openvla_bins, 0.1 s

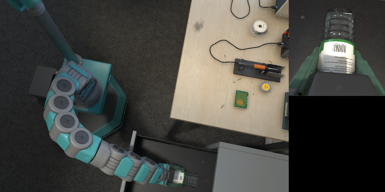R 156 356 1164, 67 31 68, -20 95 -24, 58. Camera 1803, -1 -25 -97

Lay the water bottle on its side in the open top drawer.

128 128 128 128 128 128 164
